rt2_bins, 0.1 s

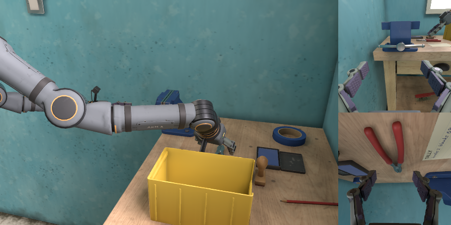R 677 -420 57, 56 37 -74, -54 84 0, 79. L 562 41 35, 74 -68 3, -68 -74 0, 106. Camera 129 -1083 541, 45 80 -40, 87 -49 0

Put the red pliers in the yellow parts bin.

0 129 128 123 128 128 128 65 128 128 128 128 128 128 0
